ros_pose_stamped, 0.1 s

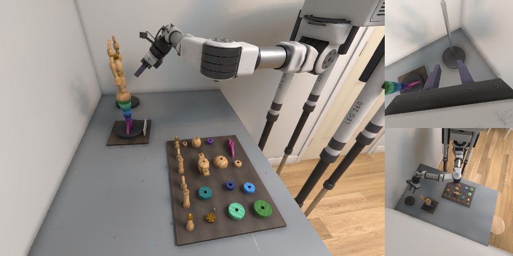R 730 -444 186, 58 -38 -72, -53 -85 2, 40. Base. Camera 867 400 495, -35 -72 -60, -91 42 3
pose: {position: {x: 0.7298, y: -0.4442, z: 0.1855}, orientation: {x: 0.893, y: -0.252, z: 0.356, w: 0.109}}
gripper: {position: 0.0401}
base: {forward: 0.0000, left: 0.0000, turn_left: 0.000}

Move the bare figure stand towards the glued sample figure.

pose: {position: {x: 0.7513, y: -0.4829, z: 0.2129}, orientation: {x: 0.918, y: -0.113, z: 0.377, w: 0.049}}
base: {forward: -0.0002, left: 0.0001, turn_left: 0.000}
